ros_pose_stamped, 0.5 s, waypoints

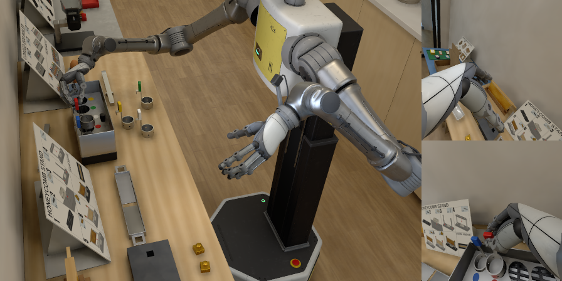R 758 -189 219, -2 77 -64, 100 3 0, 7, tips 16 37 134, 25 61 136, 7 61 135, -11 47 60. L 427 478 495, 74 -36 -56, -41 -91 5, 104, tips 9 10 133, 25 -112 135, 6 -113 135, -11 -113 131. Base. Camera 770 1286 1267, -26 -71 -65, -95 30 6
right_pose: {position: {x: 0.7578, y: -0.1887, z: 0.2186}, orientation: {x: -0.630, y: -0.652, z: -0.295, w: 0.303}}
right_gripper: {position: 0.0073}
right_thumb: {thumb_x: 0.0164, thumb_y: 0.0373, thumb_z: 0.1342}
right_index: {index_x: 0.0253, index_y: 0.0609, index_z: 0.1355}
right_middle: {middle_x: 0.0072, middle_y: 0.0607, middle_z: 0.1355}
right_ring: {ring_x: -0.0108, ring_y: 0.0470, ring_z: 0.0600}
left_pose: {position: {x: 0.4273, y: 0.4778, z: 0.4946}, orientation: {x: 0.866, y: -0.174, z: 0.453, w: 0.118}}
left_gripper: {position: 0.1037}
left_thumb: {thumb_x: 0.0088, thumb_y: 0.0099, thumb_z: 0.1331}
left_index: {index_x: 0.0249, index_y: -0.1125, index_z: 0.1348}
left_middle: {middle_x: 0.0065, middle_y: -0.1125, middle_z: 0.1353}
left_ring: {ring_x: -0.0114, ring_y: -0.1132, ring_z: 0.1313}
base: {forward: 0.0000, left: 0.0000, turn_left: 0.000}

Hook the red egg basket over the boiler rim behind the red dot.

right_pose: {position: {x: 0.7634, y: -0.1896, z: 0.1926}, orientation: {x: -0.623, y: -0.653, z: -0.297, w: 0.311}}
right_gripper: {position: 0.0000}
right_thumb: {thumb_x: 0.0153, thumb_y: 0.0513, thumb_z: 0.1294}
right_index: {index_x: 0.0240, index_y: 0.0547, index_z: 0.1330}
right_middle: {middle_x: 0.0062, middle_y: 0.0550, middle_z: 0.1326}
right_ring: {ring_x: -0.0108, ring_y: 0.0464, ring_z: 0.0604}
left_pose: {position: {x: 0.4268, y: 0.4780, z: 0.4947}, orientation: {x: 0.866, y: -0.174, z: 0.453, w: 0.118}}
base: {forward: -0.0003, left: 0.0004, turn_left: 0.000}
